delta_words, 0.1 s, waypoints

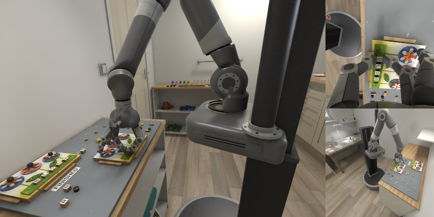R -158 339 524, -3 100 1, -99 -3 16, 12, tips 0 -20 176, 30 105 171, 0 16 177, -30 106 171. Base. Camera 401, -2 32 95, 100 5 0

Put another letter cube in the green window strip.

R left 1 cw 1 close 12t500502499i500500500m500497499r500500500 B500500500
